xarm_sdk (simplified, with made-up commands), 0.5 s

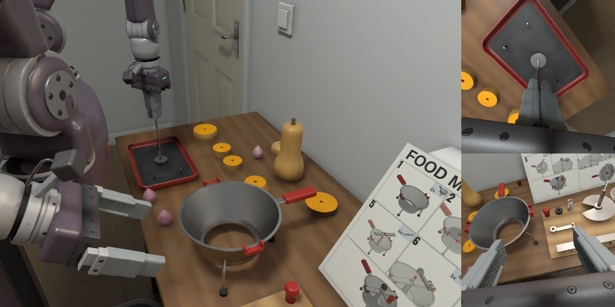R 165 -314 234, 84 -2 -55, -5 -100 -5, 94. L 285 207 169, 1 0 -100, -61 79 0, 5. Base. Camera 138 -673 574, 33 78 -52, 92 -39 0
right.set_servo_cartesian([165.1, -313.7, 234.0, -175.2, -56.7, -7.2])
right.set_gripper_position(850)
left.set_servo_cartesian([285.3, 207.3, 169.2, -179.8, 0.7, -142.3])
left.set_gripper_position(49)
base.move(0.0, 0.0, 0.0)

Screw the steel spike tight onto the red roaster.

right.set_servo_cartesian([166.2, -312.8, 234.3, -175.3, -56.7, -7.1])
left.set_servo_cartesian([291.7, 208.4, 169.6, -180.8, 1.4, -204.7])
left.set_gripper_position(0)
base.move(0.2, 0.1, 0.0)
